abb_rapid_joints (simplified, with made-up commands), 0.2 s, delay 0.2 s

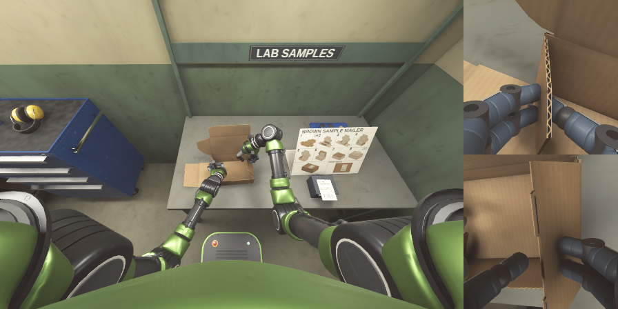R joints -6 13 97 49 -103 106, 525 -79 148, -1 12 -99, 8 -99 -12, 26, tips 0 -19 142, 12 24 145, -12 24 145. L joints -23 -11 92 3 -16 113, 551 106 44, 76 30 -58, 39 -92 3, 0, tips 0 7 144, 12 -6 145, -12 -7 146. Torso joints 695. Base. Head 0 58. Camera 99 0 887, 53 0 -85, 0 -100 0
T_ROB_R: MoveAbsJ [-5.6,12.9,97.0,48.6,-102.8,105.5], v10, fine, tool0;
T_ROB_R: g_MoveTo 26.3;
T_ROB_R: Set_thumb [0.0,-19.4,141.8];
T_ROB_R: Set_index [11.5,24.0,144.9];
T_ROB_R: Set_middle [-11.5,23.9,144.7];
T_ROB_L: MoveAbsJ [-22.9,-10.9,91.9,2.7,-16.1,113.1], v10, fine, tool0;
T_ROB_L: g_MoveTo 0.0;
T_ROB_L: Set_thumb [0.0,7.3,144.1];
T_ROB_L: Set_index [11.5,-6.3,144.6];
T_ROB_L: Set_middle [-11.5,-6.9,146.3];
Set_torso [695.4];
Set_base [0.0,0.0,0.0];
Set_head [-0.1,58.0];

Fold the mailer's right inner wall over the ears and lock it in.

T_ROB_R: MoveAbsJ [-12.5,12.8,92.7,47.0,-94.9,106.8], v150, fine, tool0;
T_ROB_R: g_MoveTo 51.2;
T_ROB_R: Set_thumb [0.0,-32.7,145.7];
T_ROB_R: Set_index [11.5,35.0,146.9];
T_ROB_R: Set_middle [-11.5,34.9,146.7];
T_ROB_L: MoveAbsJ [-22.7,-10.6,90.7,4.0,-16.0,112.1], v40, fine, tool0;
T_ROB_L: Set_thumb [0.0,-16.4,129.5];
T_ROB_L: Set_index [11.5,12.9,135.9];
T_ROB_L: Set_middle [-11.5,13.5,135.2];
